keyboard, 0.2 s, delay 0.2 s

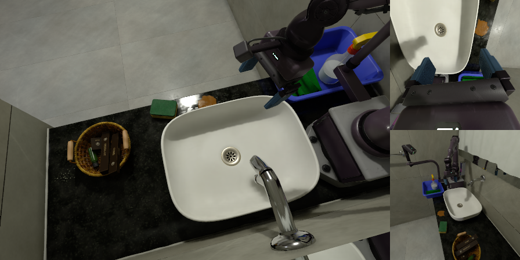R 131 386 255, -30 95 -11, -46 -5 89, 94. Camera 1497, -4 93 36, 100 4 0

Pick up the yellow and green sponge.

> a35 f25 w28 k2 e4 j5
